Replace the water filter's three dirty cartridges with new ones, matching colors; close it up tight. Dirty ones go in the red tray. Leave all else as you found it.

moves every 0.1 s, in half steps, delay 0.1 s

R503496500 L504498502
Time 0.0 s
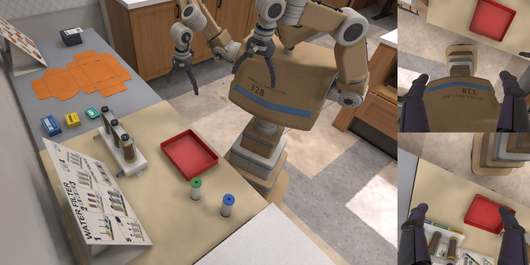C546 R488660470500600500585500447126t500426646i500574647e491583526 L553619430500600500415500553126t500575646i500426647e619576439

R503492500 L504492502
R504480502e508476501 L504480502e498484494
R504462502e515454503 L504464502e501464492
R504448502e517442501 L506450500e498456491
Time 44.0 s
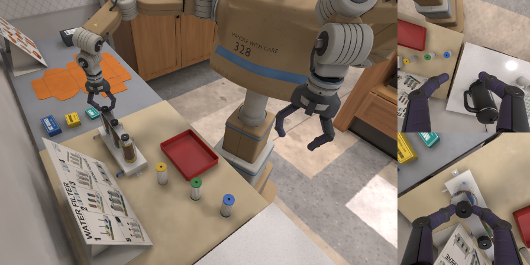C546 R406676448500600500598500521024t500479645i500520646e437581486 L563604344501600500583500444054t500535646i500465647e613533365

R504494502500388500500e501504492
R504496502500390500500
R504496502498390501500e500504497
R504494502500392500500
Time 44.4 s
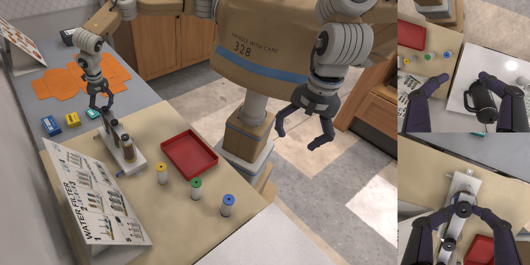C546 R406676448500600500550500586024t500479645i500520646e437581486 L563604344501600500583500444054t500535646i500465647e613533365

R504494502500392500500e499500490
R504496502500392500500e501506492
R504496502498388501500
R504494502498390501500
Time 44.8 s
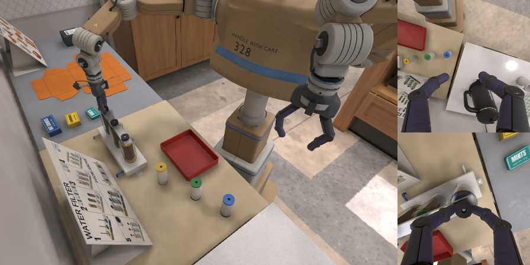C546 R406676448501600500471500596024t500479645i500520646e437581486 L563604344501600500583500444054t500535646i500465647e613533365

R504494502500398500500t500512496i500482494
R504496502501436502500t500504499i500494499
R504496502500474500500t500499500i500501500
Rt500497500i500503500
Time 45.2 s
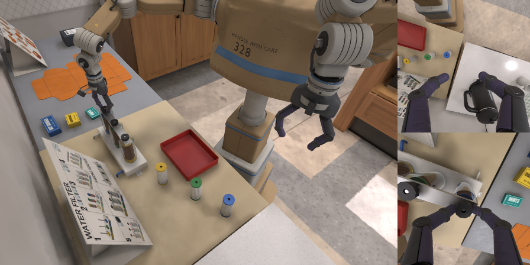C546 R406676448500600500417500556025t500479646i500521646e438579485 L563604344501600500583500444054t500535646i500465647e613533365

Rt500496500i500504500
hold
Rt500498500i500502500
R503496500501508502500t500498500i500502500
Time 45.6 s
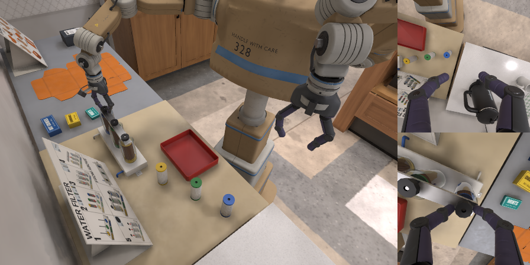C546 R406676448501600500416501554034t500475646i500525647e438579485 L563604344501600500583500444054t500535646i500465647e613533365

R503496500500544500500
R504496502500584500500
R504496502500604500500
R504496502500608500500
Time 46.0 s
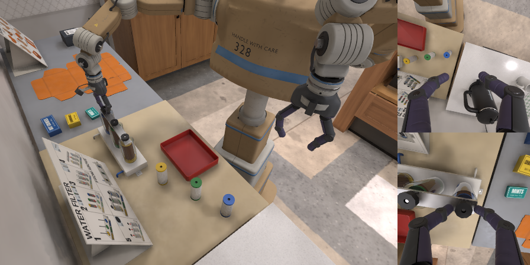C546 R406676448501600500437500578037t500473646i500526647e438580485 L563604344501600500583500444054t500535646i500465647e613533365

R504496502500604500500
R504496502501608502500
R504496502501608502500
R504496502500606500500
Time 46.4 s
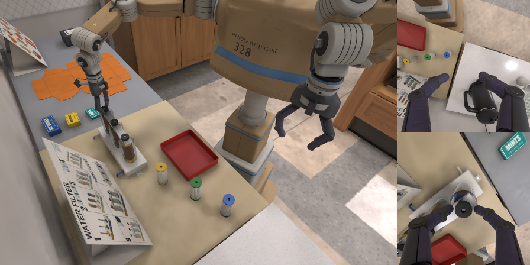C546 R406676448500600500513500599037t500473646i500527647e437583487 L563604344501600500583500444054t500535646i500465647e613533365

R504496502500606500500
R503496500500606500500
R504496499500608500500e501504489
R506498500500608500500
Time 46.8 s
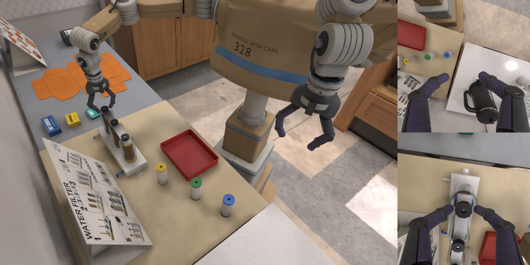C546 R406676448500600500581500559037t500473646i500527647e437586487 L563604344501600500583500444054t500535646i500465647e613533365

R506496500500606500500e504498492
R504496502500608500500
R503496500500608500500e501500489
R504498502500606500500
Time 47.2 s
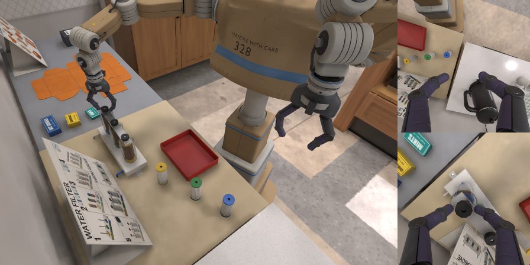C546 R406676448500600500596500473037t500473646i500527647e437586487 L563604344501600500583500444054t500535646i500465647e613533365

R504494502500608500500e502500493
R504496502500608500500
R503496500500608500500e504498489
R504496502500608500500t500504500i500495500
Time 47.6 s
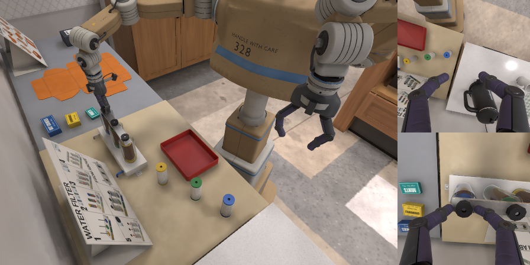C546 R406676448500600500546500411037t500473646i500527647e437586487 L563604344501600500583500444054t500535646i500465647e613533365

R506494500500604500500e502498493
R504498502500598500500t500504500i500495500
R503496500498562501500t500504500i500496500
R504496502500512500500t500503499i500495498
